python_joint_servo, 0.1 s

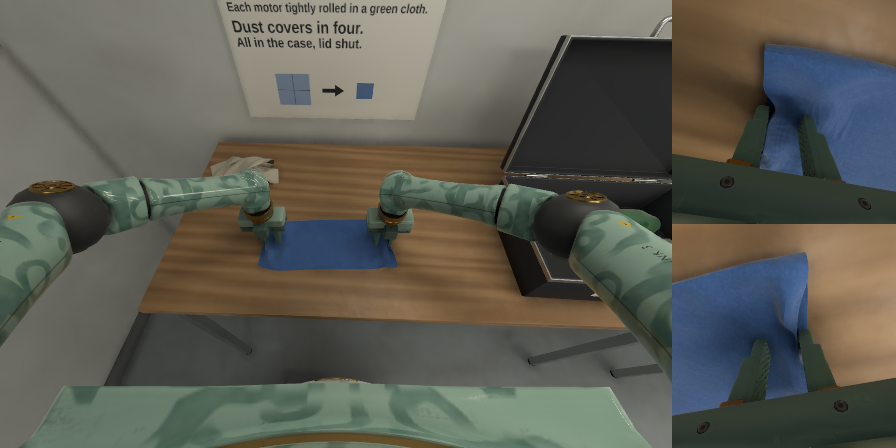R joints 68 21 -97 68 94 -78 -105, 500 -132 14, 1 1 -100, -1 -100 -1, 29. L joints 72 26 -103 69 99 -72 69, 502 184 14, 0 -1 -100, 1 -100 1, 29. Torso joints 399. Base. Head 0 54. Camera 117 0 626, 58 0 -81, 0 -100 0
right.servo_j([1.192, 0.362, -1.689, 1.190, 1.635, -1.358, -1.829])
right.gripper.move(0.029)
left.servo_j([1.260, 0.461, -1.803, 1.211, 1.721, -1.264, 1.199])
left.gripper.move(0.029)
torso.move(0.399)
base.move(0.000, 0.000, 0.000)
head.move(0.002, 0.949)

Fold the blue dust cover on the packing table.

right.servo_j([1.188, 0.348, -1.687, 1.166, 1.644, -1.360, -1.841])
right.gripper.move(0.025)
left.servo_j([1.253, 0.454, -1.805, 1.203, 1.715, -1.257, 1.199])
left.gripper.move(0.025)
